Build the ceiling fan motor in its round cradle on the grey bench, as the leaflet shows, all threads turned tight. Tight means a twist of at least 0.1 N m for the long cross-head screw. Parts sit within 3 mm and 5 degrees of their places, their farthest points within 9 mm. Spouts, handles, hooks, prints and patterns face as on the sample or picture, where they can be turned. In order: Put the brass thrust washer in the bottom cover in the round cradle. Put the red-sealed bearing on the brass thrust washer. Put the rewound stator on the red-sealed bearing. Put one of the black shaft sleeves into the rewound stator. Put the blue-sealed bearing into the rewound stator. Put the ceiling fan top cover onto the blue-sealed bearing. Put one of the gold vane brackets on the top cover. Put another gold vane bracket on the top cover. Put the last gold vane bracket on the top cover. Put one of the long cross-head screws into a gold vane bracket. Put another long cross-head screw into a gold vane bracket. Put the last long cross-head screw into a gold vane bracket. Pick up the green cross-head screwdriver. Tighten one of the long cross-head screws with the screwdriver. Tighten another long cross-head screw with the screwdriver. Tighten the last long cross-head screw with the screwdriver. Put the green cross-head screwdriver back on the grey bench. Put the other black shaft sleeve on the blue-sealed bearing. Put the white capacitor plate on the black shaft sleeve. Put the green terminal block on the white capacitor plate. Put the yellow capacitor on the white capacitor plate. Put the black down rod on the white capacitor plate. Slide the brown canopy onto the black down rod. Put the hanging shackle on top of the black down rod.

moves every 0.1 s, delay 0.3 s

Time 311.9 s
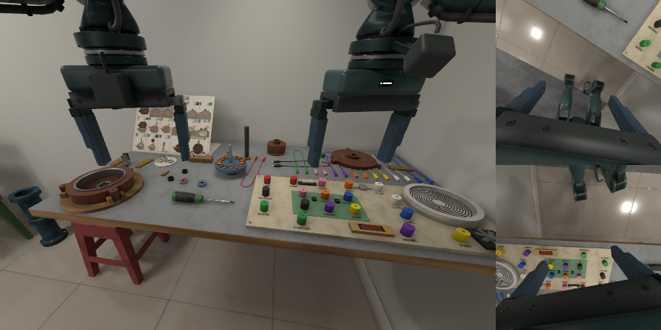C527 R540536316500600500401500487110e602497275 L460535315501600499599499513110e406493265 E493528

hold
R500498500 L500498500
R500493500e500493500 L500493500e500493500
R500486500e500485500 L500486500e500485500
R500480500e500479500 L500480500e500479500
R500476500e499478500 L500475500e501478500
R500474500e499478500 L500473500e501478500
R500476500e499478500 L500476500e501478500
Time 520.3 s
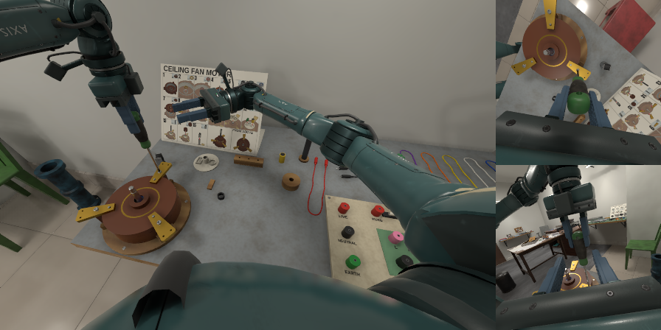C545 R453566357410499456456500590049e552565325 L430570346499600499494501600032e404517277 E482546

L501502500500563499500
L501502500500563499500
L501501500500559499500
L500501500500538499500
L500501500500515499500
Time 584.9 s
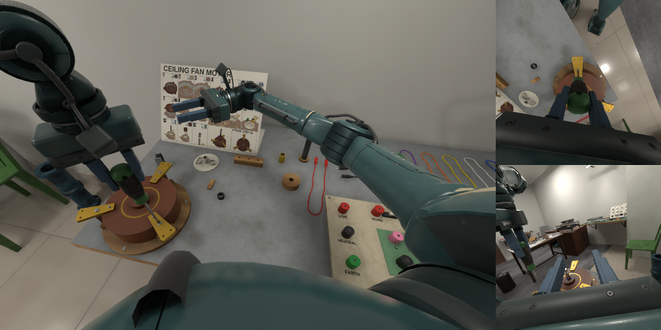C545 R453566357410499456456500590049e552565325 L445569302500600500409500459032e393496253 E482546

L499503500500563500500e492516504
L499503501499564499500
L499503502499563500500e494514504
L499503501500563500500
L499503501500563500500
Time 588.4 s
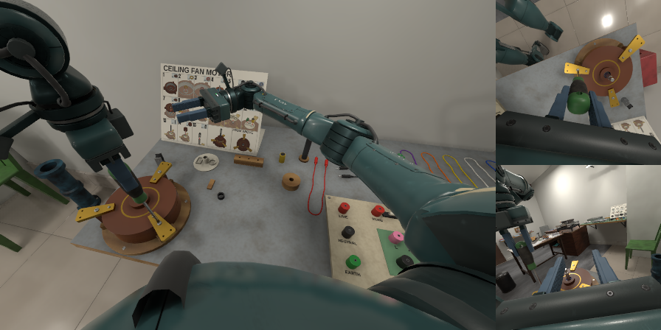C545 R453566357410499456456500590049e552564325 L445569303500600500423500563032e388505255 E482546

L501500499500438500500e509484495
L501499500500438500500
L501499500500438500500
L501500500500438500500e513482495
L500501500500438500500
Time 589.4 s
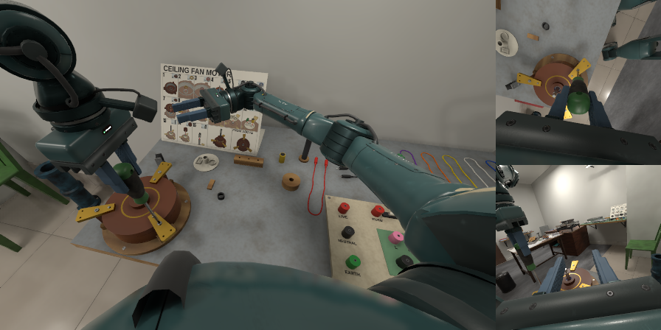C545 R453566357410499456456500590049e552565325 L446569303501600500497500400032e398489250 E482546

L499503500499558500500e488516505
L499503500499558500500
L499503499500558500500
L498503500500559500500
L498503500500559500500e489516505
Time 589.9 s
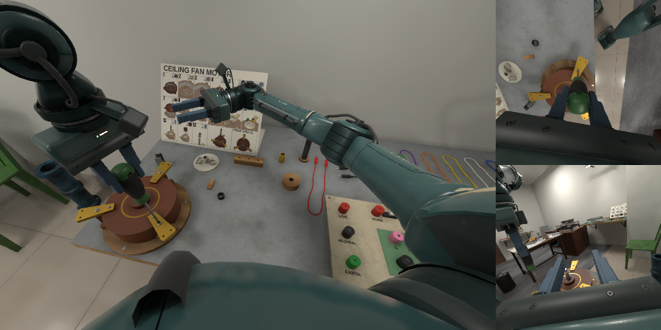C545 R453566357410499456456500590049e552564325 L445569303500600500441500419032e396492251 E482546

L498503501499559500500
L499503501500558500500
L499503501500558500500e493515504
L499503501500558500500
L499503501500558500500
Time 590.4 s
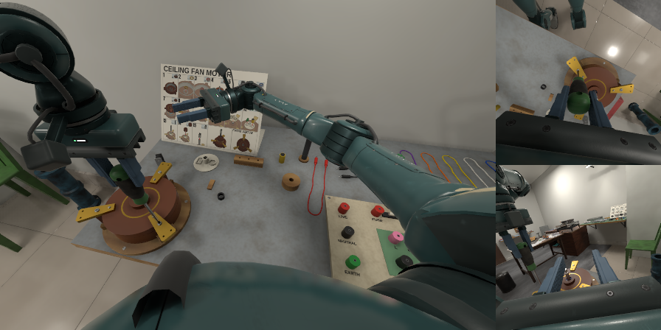C545 R453566357410499456456500590049e552565325 L445570303500600500401500510032e390500254 E482546

L499503501499559500500e495513504
L499503501499559500500
L500503501500559500500
L500503501500559500500e496513504
L500503501500559500500
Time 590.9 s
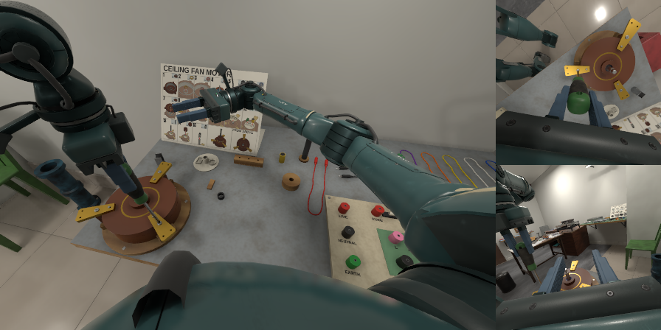C545 R453566357410499456456500590049e552564325 L445570303500600500458500591032e388506256 E482546

L500503501499558500500
L500503501499555499500e497511503
L500503501500537499500
L500503500500516500500
hold
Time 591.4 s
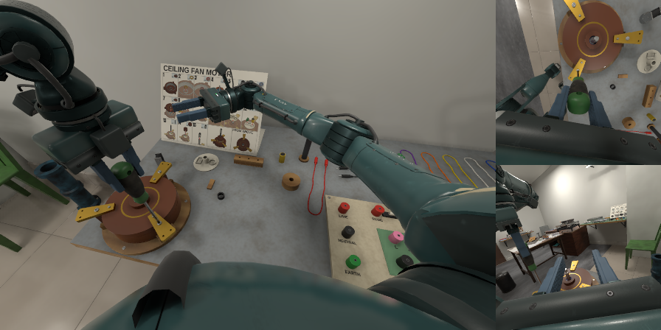C545 R453565357410499456456500590049e552564325 L445570303500600500556500583032e386512258 E482546

hold
L500500500500501500500
L499496500500498500500
L498490505500496500500
L495485512500494500500
L491485526500489500500
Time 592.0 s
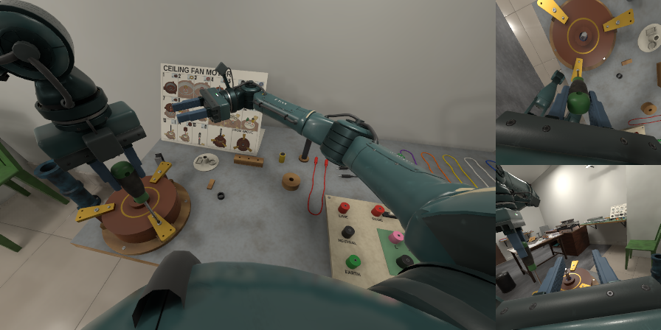C545 R453565357410499456456500590049e552564325 L445569303500600500571500570032e386513258 E482546

L487488538500485500500
L485491545500482500500
L485493545501481500500e516497517
L485495545501481500500e518497518
L485497545501482500500
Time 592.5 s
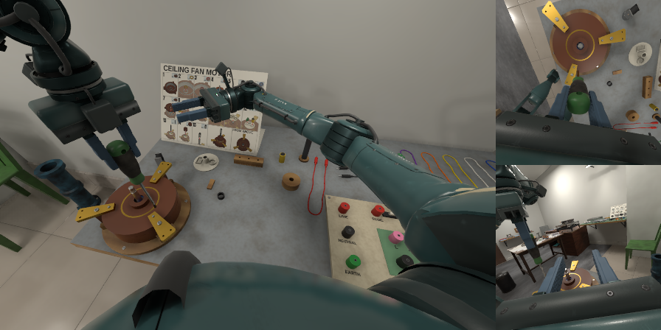C545 R453565357410499456456500590049e552564325 L441563313500600499559501581032e389512261 E482546

L485500543501483500500
L486501540501484500500
L490501529500488501500
L494500519500489501500
L497500509501479500500
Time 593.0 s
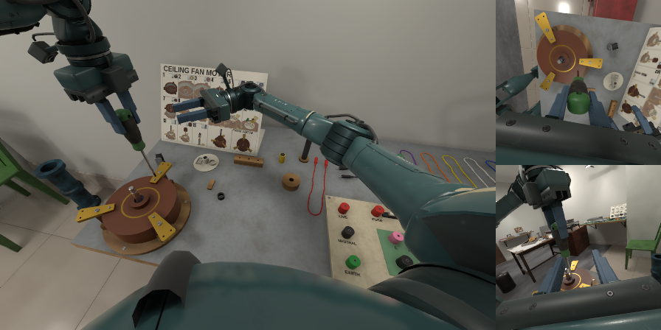C545 R453566357410499456456500590049e552565325 L433562337500600499530501596032e398512271 E482546

L499500503501465500500
L500500500501458500500
L500500500500460500500
L500500500500474500500
hold
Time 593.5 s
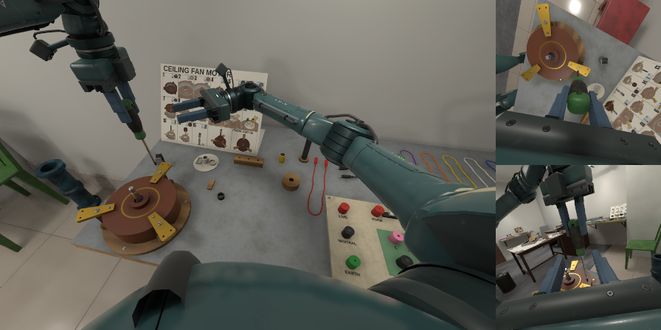C545 R453566357410499456456500590049e552565325 L430562346500600499492501600032e404514276 E482546

hold
hold
R493500496
R484500492500500499500
R474501487
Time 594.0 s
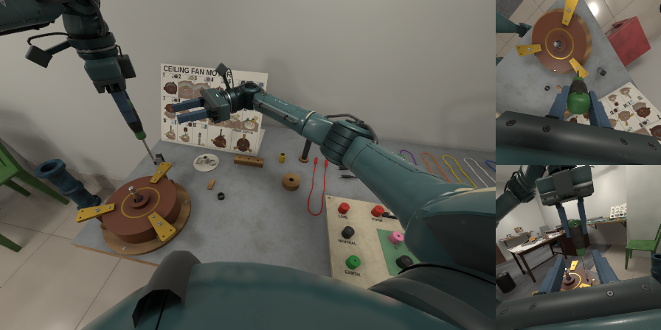C545 R453566357410499456456500590049e552565325 L430562346500600500455500589032e405513276 E482546

R468501485500501499500
R467501484
R470500485
R473500487
R476501488
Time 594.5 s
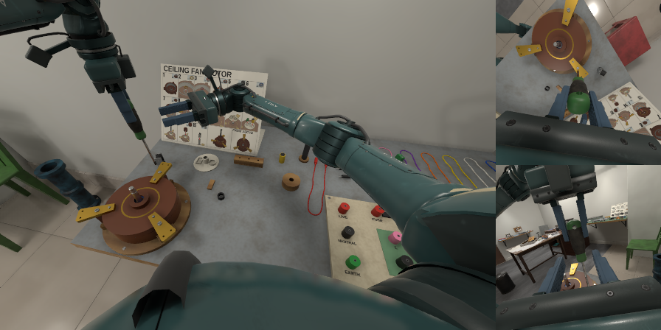C545 R443566352410500456456500590049e547565325 L430562346500600500455500590032e405513276 E482546

R483500491
R489500495
R495500498
hold
hold
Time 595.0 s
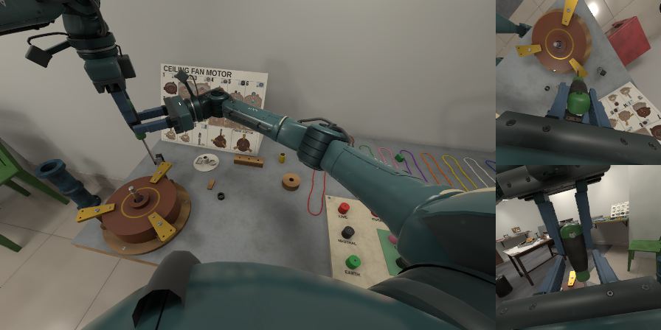C545 R430566345410500456456501590049e539566323 L430562346500600500456500590032e405513276 E482546

R500500500500500500460
R500500500500500500460
R500500500500500500460
R500500500500500500463
hold
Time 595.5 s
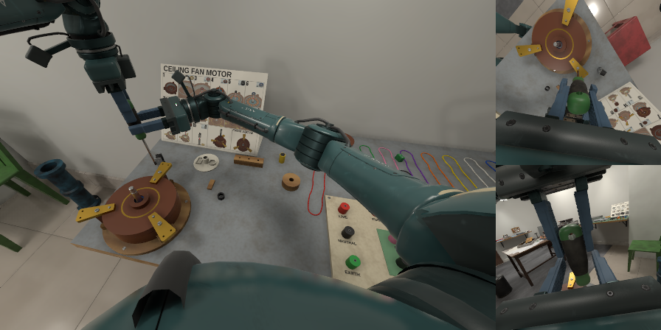C545 R428566345410500456456501590042e538566323 L430562346500600500456500590032e405513276 E482546

hold
hold
hold
L500500499500500500514
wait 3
L500494500
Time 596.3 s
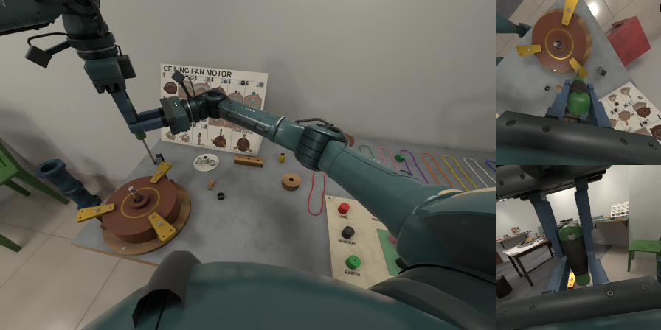C545 R428566345410500456456501590032e538566323 L430562345500600500456500590037e405513276 E482546

L500483500e506490499
L500473500
L500466499
R505503500501501498500 L496470491500503500500
R515509500503503494500 L490482478500507500500
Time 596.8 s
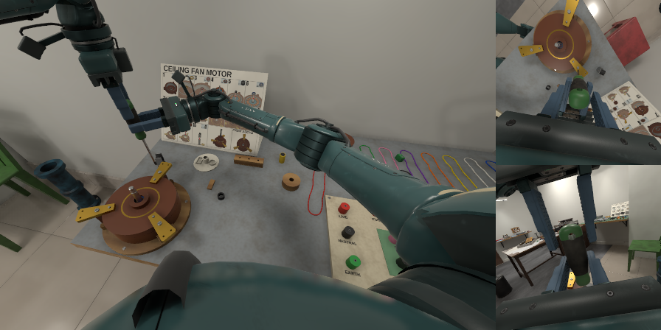C545 R428566345410500456456501590032e538565323 L430557345500600500456500590046e406511275 E482546

R526515500505505490500 L483494464500511500500
R534520499506506486500 L479501455500514500500
R539524498506506484500 L478506451499516500500
R541525497506507483500e549479503 L478512451499517500500
R540525495506507483500 L479519453499516500500
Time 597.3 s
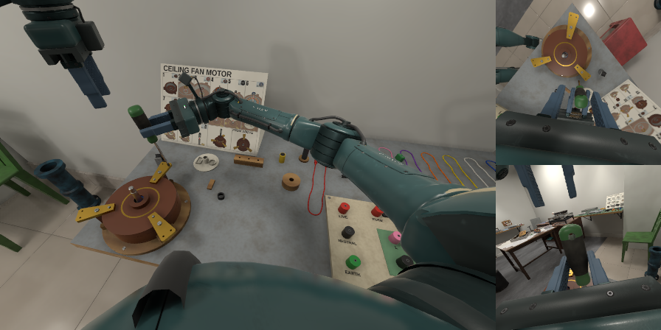C545 R438572345408515463462500593032e552564325 L424548332500600500469500595046e396506264 E482546

R539524493505507482500 L479526456500516500500e469515460
R537524491505507482500 L480530458499516500500
R536524490505507482500 L481532459499516500500
R535524488504507482500 L482533460499516500500
R535523485503507482500 L482534459499516500500
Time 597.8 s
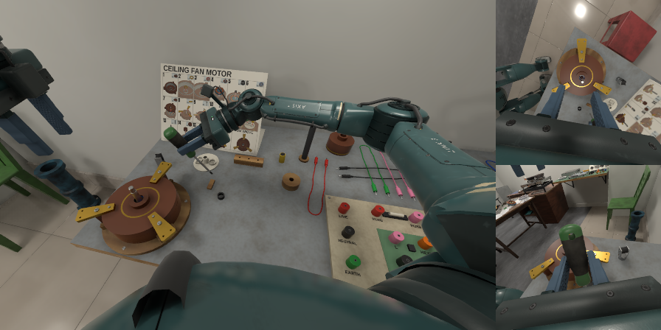C545 R456583342413544476474500596032e571555325 L414557310500600500495500600046e380510247 E482546

R534522483503507482500 L482533459499516500500
R533522481502507481500e509466495 L482533460500516500500
R531522479501508481500 L482532462500515500500
R530523477501508481500 L483529464500514500500
R529522475501507481500 L487523471499511500500
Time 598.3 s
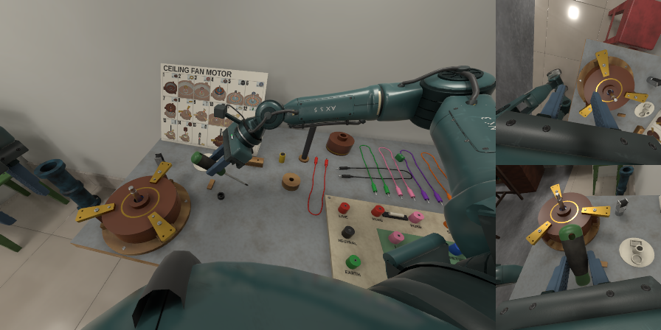C545 R475596335430570490486500599032e584539323 L405574289500600500525500597046e369523226 E482546

R529522473500507481500 L491516480499508500500
R527521471500508482500 L495509490
R526521469500508482500 L498504496
R525521467499507481500e483504508
R524521465498507481500e478509509 L499499500500500500500
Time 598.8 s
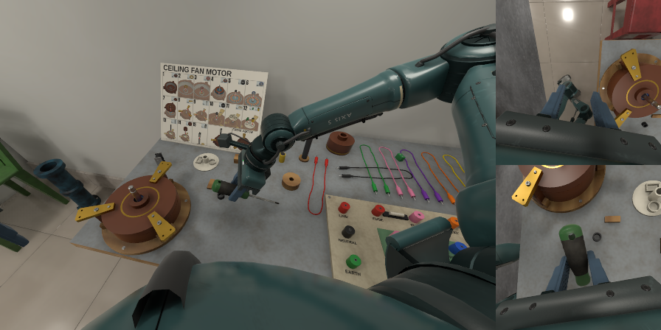C545 R490607322457590499500501600032e583526321 L398586274500600500544500590046e367535206 E482546

R521522467498507484500
R516525473499506487500 L500500500
R510524483499504492500
R504519493499501496500
R501514499
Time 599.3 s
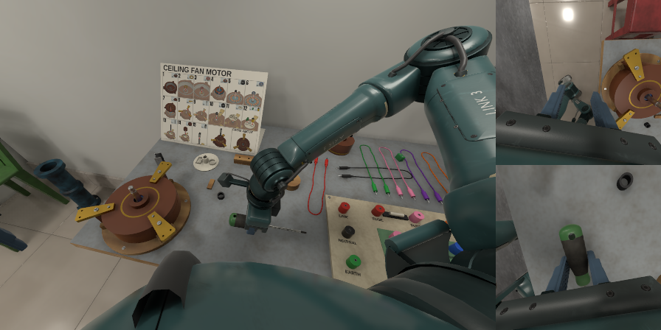C545 R503620303488599501513500599032e571528326 L398586273500600500544500590046e368536205 E482546

R500510500
R500506500e504509501
hold
R500501500
hold
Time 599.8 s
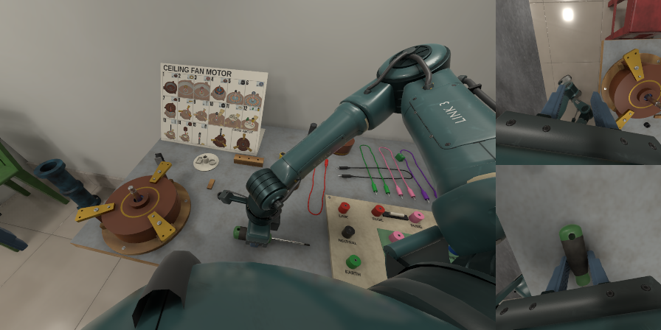C545 R504627301492600501514500599032e568533327 L398586273500600500544500590046e368536205 E482546

hold
R500500500500500501514
hold
hold
hold
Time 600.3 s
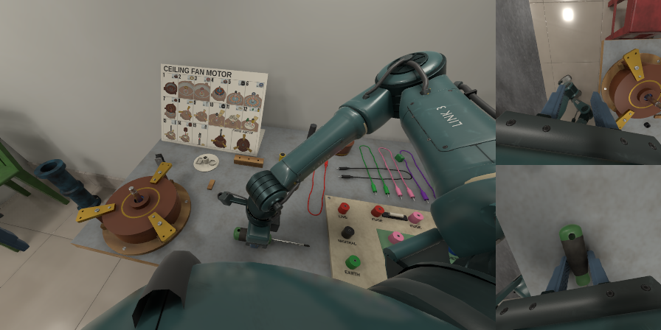C545 R504628301492600501514501599037e568535327 L398587273500600500544500590046e368536205 E482546

R500494500
R500483500
R498473502501499500500
R496468504
R489471513500497499486
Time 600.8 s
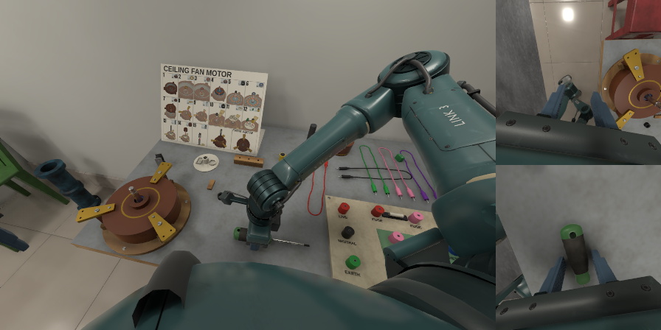C545 R504627301491600501514501599046e569535327 L398587273500600500544500590046e368536205 E482546

R480479526499495498500e487484499
R472489536499494497500
R467497541500493497500
R466503543500493497500
R465506545500493497500
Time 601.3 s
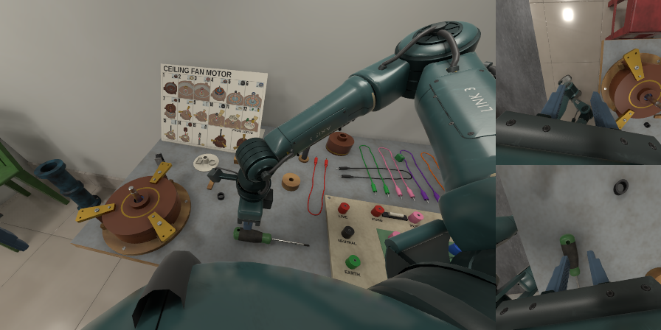C545 R498613309493600500509500600032e569525326 L398587273500600500544500590046e367535205 E482546

R468509541501493498500
R475514533501494498500
R483518522501496499500 L500500500
R492518511
R498513504
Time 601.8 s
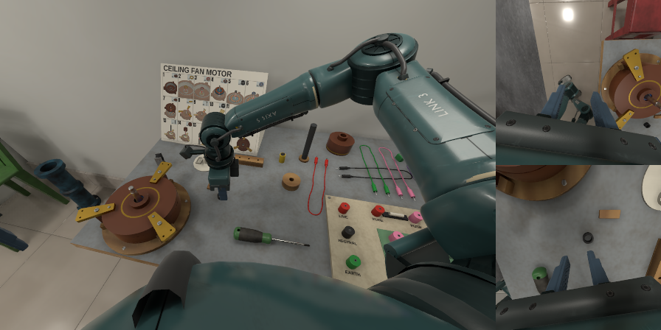C545 R481615330498600500497500600032e553529328 L398586273500600500544500590046e368536205 E482546

R500506501
R500502500500500500500
Re498498500
R500500500
hold
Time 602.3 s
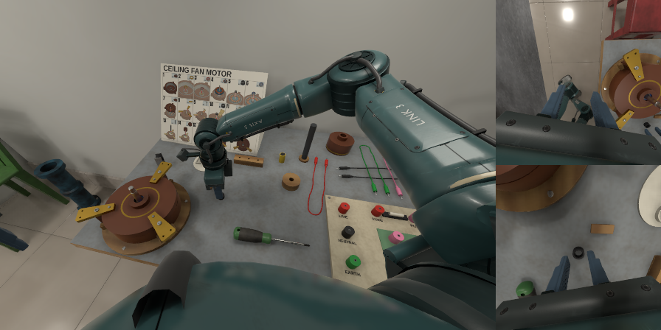C545 R477622335499600500494500600032e546535329 L398586273500600500544500590046e368536205 E482546

R501504500
R501510500
R501513501
R500512500
R499507500
